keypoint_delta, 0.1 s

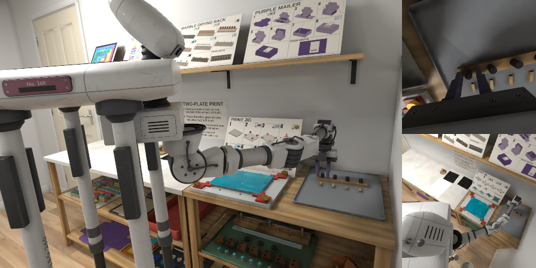R 531 491 1088, 0 100 0, 83 0 -55, 30. Base. Camera 1326, -2 23 97, 100 7 0

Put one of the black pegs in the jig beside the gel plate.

R500500500499499500499499500 B500500500
